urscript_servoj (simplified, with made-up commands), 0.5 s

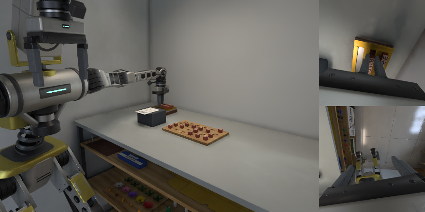R joints 150 36 -107 104 -39 99 -116, 313 -135 336, 0 0 -100, 0 -100 0, 110. L joints 113 107 -99 47 -104 95 103, 110 772 49, 0 0 -100, 28 96 0, 15. Torso joints 293. Base. Camera 724 -478 396, -43 87 -25, 89 45 0
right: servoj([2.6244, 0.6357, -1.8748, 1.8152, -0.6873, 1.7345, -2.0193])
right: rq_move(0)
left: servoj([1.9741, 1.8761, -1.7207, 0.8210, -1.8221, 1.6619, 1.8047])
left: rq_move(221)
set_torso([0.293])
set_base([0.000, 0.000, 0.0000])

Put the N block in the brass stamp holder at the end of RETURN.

left: servoj([1.9432, 1.8714, -1.6381, 0.8382, -1.8499, 1.7113, 1.8130])
left: rq_move(186)
set_base([0.000, 0.000, -0.0004])
